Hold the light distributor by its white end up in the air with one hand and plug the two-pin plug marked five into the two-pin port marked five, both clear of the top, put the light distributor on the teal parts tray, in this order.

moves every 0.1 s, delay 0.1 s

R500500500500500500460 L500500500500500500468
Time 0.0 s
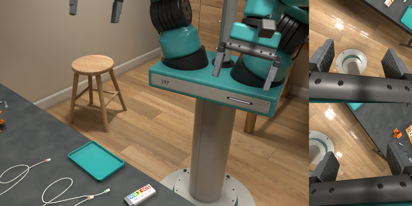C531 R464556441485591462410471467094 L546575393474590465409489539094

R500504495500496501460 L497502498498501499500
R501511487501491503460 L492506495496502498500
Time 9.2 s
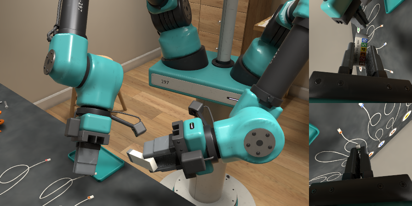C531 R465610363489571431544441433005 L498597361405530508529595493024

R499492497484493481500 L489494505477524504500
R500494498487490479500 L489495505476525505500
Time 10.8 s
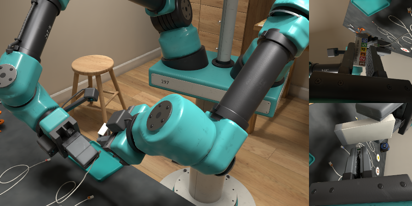C531 R470603364574533442505411455005 L480594371439553558455537419024

hold
R500498501
R500495502501500499500
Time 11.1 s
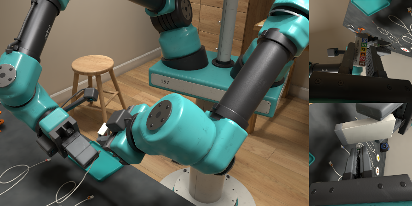C531 R470603364575533442505411456005 L480593371439553558455537419024

R500495503
R501498503
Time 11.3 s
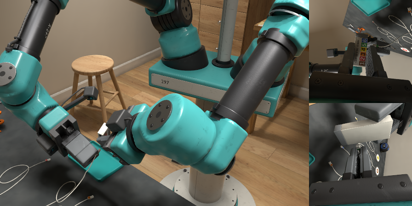C531 R470601365575533442505411455005 L480593371439553558455538419024

R501499502
hold
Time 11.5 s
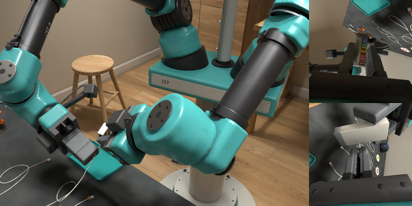C531 R470601366575533442505411455005 L480593371439553558455538419024

hold
hold
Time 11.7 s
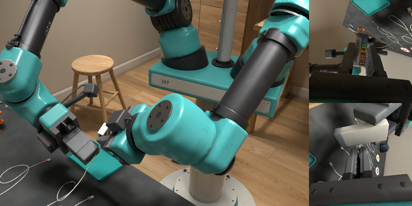C531 R470601366575533442505411455005 L480593371439553558455538419024

R501499502499500501500
R502498504
R502497504
